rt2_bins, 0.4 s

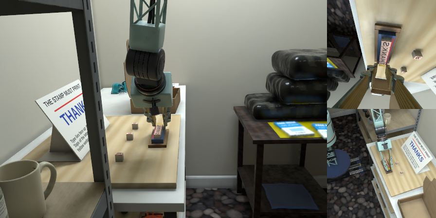R 516 -722 75, 0 -71 -70, 100 0 0, 30. Base. Camera 400 250 400, 10 -96 -28, -100 -9 -5

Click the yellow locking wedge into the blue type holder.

0 128 130 139 128 128 128 212 128 128 128
